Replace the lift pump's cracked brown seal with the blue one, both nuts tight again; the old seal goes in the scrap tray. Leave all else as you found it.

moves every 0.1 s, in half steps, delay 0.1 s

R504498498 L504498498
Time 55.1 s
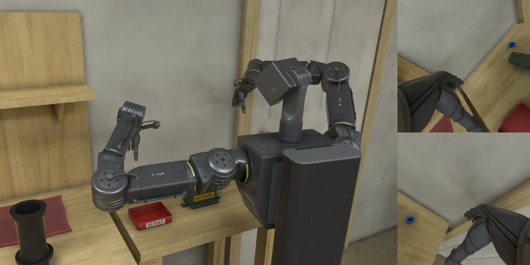C520 R546614641500600500468500595081t513490603i518589604m503590605r489590602l476588586e626570593 L447636563500600500532500405081t513510603i518411604m503410605r489410602l476412586e448622473

B496503504
B487510516
B474519531
B462526545
B454531553
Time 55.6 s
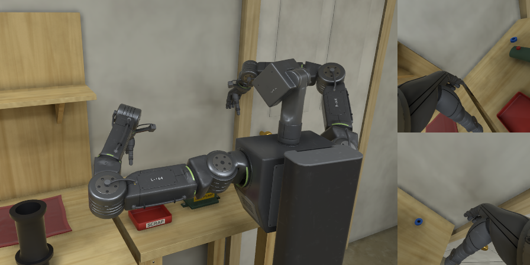C520 R536615633500600499462501593081t513490603i518589604m503590605r489590602l476588586e621570590 L442636549500600499538499407081t513510603i518411604m503410605r489410602l476412586e447623461

B451533557
B453532555
B459528548
B469521536
B483512521
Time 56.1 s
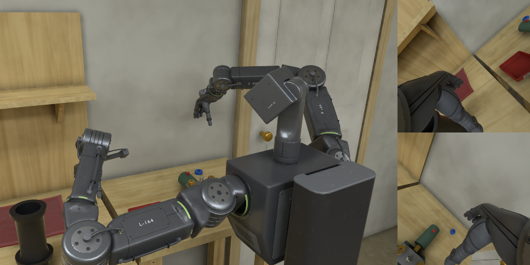C520 R506614593501600500446500584081t513490603i518589604m503590605r489590602l476588586e597570569 L429636494500600500554500416081t513510603i518411604m503410605r489410602l476412586e450622411

hold
hold
hold
R499500498
hold
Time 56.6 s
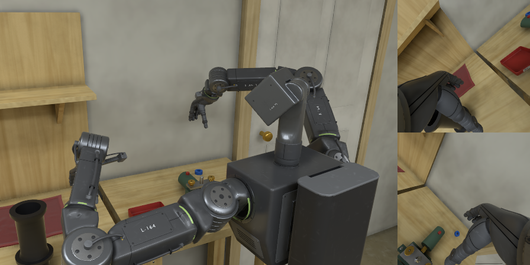C520 R503615591500600499444501583081t513490603i518589604m503590605r489590602l476588586e593570565 L428636490500600499556499417081t513510603i518411604m503410605r489410602l476412586e452622402

hold
hold
hold
hold
hold
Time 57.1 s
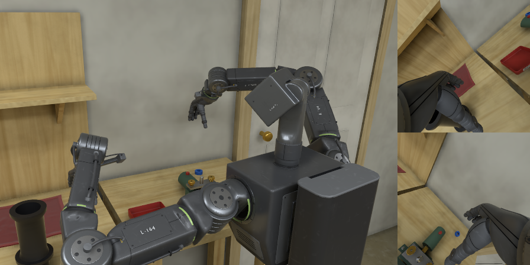C520 R503614590500600500444500583081t513490603i518589604m503590605r489590602l476588586e593570565 L428636489500600500556500417081t513510603i518411604m503410605r489410602l476412586e452622402

hold
hold
Lr500501500
Li501500500m501500500r500517501l501507503
Li502500500r501544490l503531505
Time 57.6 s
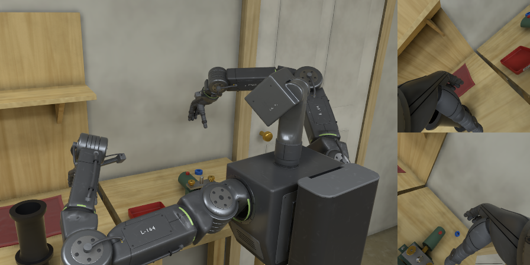C520 R503614590500600500444500583081t513490603i518589604m503590605r489590602l476588586e593570565 L428636489500600500556500417081t513510603i518411604m503410605r489411602l476412586e452622402

Lm502500500r502553464l506551488
Lr502537457l505545464
Ll505522461
hold
Lr500500497
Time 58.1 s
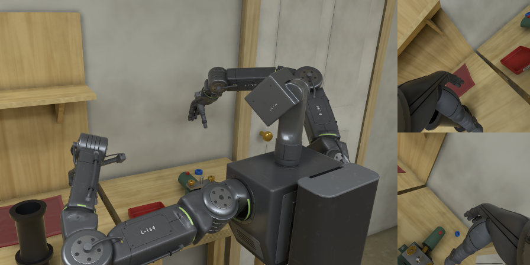C520 R503614590500600500444500583081t513490603i518589604m503590605r489590602l476588586e593570565 L428636489500600500556500417081t513510603i520411604m505410605r492467561l482468555e452622402

Lr500499496l500500497
Rr500499500 Ll500500499
Ri501500500m501500500r500483501l501493503
Ri502500500r501456489l503469505
Rm502500500r502447464l506449488
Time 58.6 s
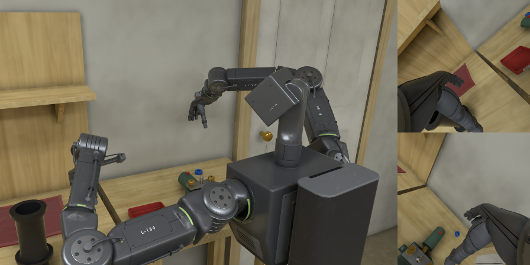C520 R503614590500600500444500583081t513490603i518589604m504590605r490579603l477583588e593570565 L428636489500600500556500417081t513511603i520411604m505410605r492466556l482467550e452622402

Rr502465455l505455464
Rr501488466l505478461
hold
Rr500500496
hold
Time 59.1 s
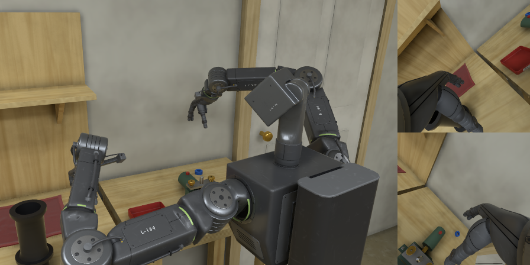C520 R503614590500600500444500583081t513489603i520589604m505590605r491534557l482533552e593570565 L428636489500600500556500417081t513511603i520411604m505410605r492466556l482467550e452622402

Rr500500499l500500499
L503500501
L504500503502500499500
L503502505
L504504507503502496500e497506506
L505506509503502496500e496508509
L506506511503502496500e495512512
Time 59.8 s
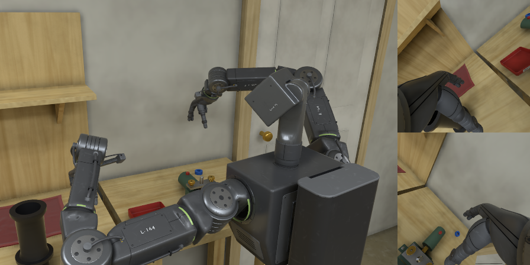C520 R503614590500600500444500583081t513489603i520589604m505590605r491534555l482533551e593570565 L428637490502600501556500417081t513511603i520411604m505410605r492466556l482467550e452623402

L506506515504502495500e493510513
L507508517504504495500e493512513
L508510519504504495500e492510515
L508510523503506494500e490514515
L509510525505506493500e490508519
